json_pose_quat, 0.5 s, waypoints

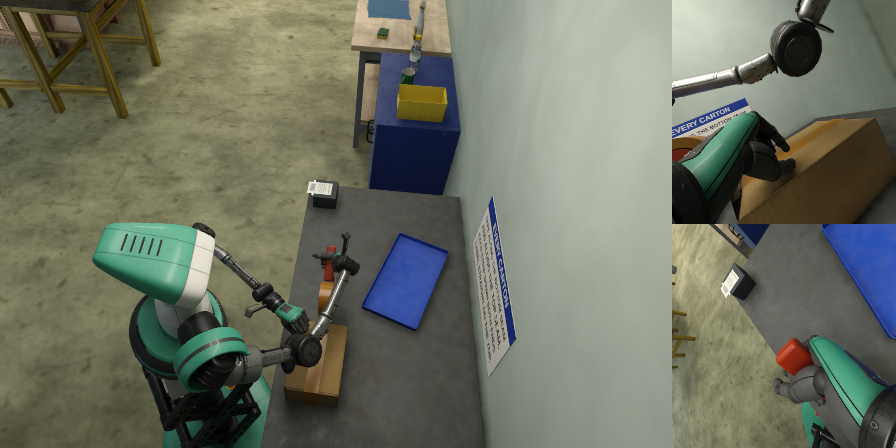R 533 111 1007, -55 75 -38, 72 18 -67, 0, tips 17 38 124, 20 36 75, 5 34 75, -8 28 72, -23 27 72. L 337 -121 918, 12 -72 -68, -35 61 -71, 4, tips 15 -32 125, 16 -58 125, 6 -44 74, -10 -40 66, -21 -39 59. Base. Camera 1 -823 2457, 36 54 -76, 85 -52 3
{"right": {"position": [0.533, 0.111, 1.007], "rotation": [0.557, -0.638, -0.530, -0.035], "gripper": 0.000, "thumb": [0.017, 0.038, 0.124], "index": [0.020, 0.036, 0.075], "middle": [0.005, 0.034, 0.075], "ring": [-0.008, 0.028, 0.072], "little": [-0.023, 0.027, 0.072]}, "left": {"position": [0.337, -0.121, 0.918], "rotation": [0.017, 0.189, -0.897, 0.399], "gripper": 0.004, "thumb": [0.015, -0.032, 0.125], "index": [0.016, -0.058, 0.125], "middle": [0.006, -0.044, 0.074], "ring": [-0.010, -0.040, 0.066], "little": [-0.021, -0.039, 0.059]}, "base": [0.000, 0.000, 0.000]}

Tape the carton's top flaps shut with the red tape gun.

{"right": {"position": [0.548, 0.126, 0.972], "rotation": [0.554, -0.651, -0.518, -0.022], "thumb": [0.018, 0.059, 0.118], "index": [0.020, 0.035, 0.070], "middle": [0.005, 0.033, 0.070], "ring": [-0.008, 0.029, 0.066], "little": [-0.024, 0.023, 0.061]}, "left": {"position": [0.336, -0.122, 0.914], "rotation": [0.017, 0.189, -0.899, 0.394], "gripper": 0.013, "thumb": [0.011, -0.024, 0.126], "index": [0.016, -0.060, 0.126], "middle": [0.006, -0.043, 0.073], "ring": [-0.010, -0.040, 0.065], "little": [-0.022, -0.040, 0.059]}, "base": [0.000, 0.000, -0.001]}
